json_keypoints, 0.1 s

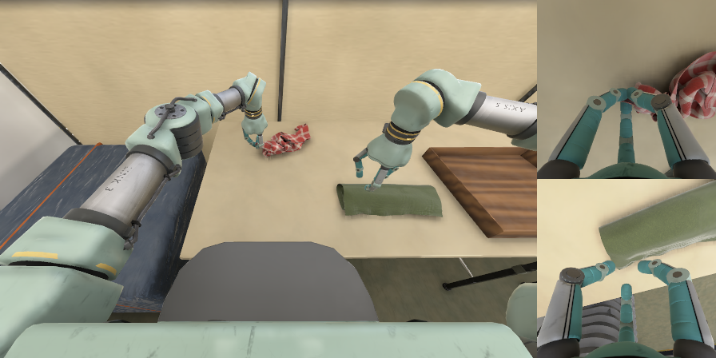R 433 -292 130, 0 1 -100, -77 -64 0, 38, tips 0 -27 147, 23 14 147, -23 13 147. L 690 49 52, 16 0 -99, 85 -50 13, 0, tips 0 7 147, 4 -3 148, -10 -6 147. Base. Head 0 50. Camera 104 -2 528, 64 0 -77, 0 -100 0
{"right": {"points": [433.4, -293.2, 249.7, 455.4, -273.9, 129.8, 411.1, -311.0, 129.6], "thumb": [0.0, -26.9, 146.8], "index": [23.3, 13.6, 146.8], "middle": [-23.3, 13.3, 146.8]}, "left": {"points": [671.7, 48.6, 170.6, 698.9, 43.7, 53.4, 681.8, 53.7, 50.8], "thumb": [0.0, 7.5, 147.5], "index": [3.7, -2.5, 147.5], "middle": [-9.9, -6.4, 147.0]}, "base": [0.0, 0.0, 0.000], "head": [-0.001, 0.871]}

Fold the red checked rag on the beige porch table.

{"right": {"points": [433.2, -293.1, 249.7, 455.3, -273.8, 129.8, 411.0, -311.0, 129.6], "thumb": [0.0, -27.1, 147.0], "index": [23.5, 13.8, 146.9], "middle": [-23.2, 13.2, 146.9]}, "left": {"points": [662.3, 43.3, 189.1, 690.3, 34.2, 72.2, 671.2, 45.8, 68.9], "thumb": [0.0, -6.7, 139.8], "index": [-12.1, 6.8, 136.6], "middle": [6.6, 3.5, 137.1]}, "base": [-0.1, -0.1, 0.000]}
